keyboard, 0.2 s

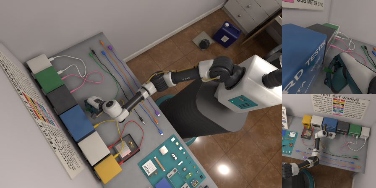R -117 1083 229, -34 91 -25, -61 -1 79, 2, tips 17 34 106, 18 58 108, 6 45 63, -10 43 56, -22 42 51. Base. Camera 1118, 18 94 30, 98 -18 0

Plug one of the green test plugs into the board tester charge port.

> a5 s4 x2 thumb -1 -8 4 index -1 7 5 middle 0 1 -1
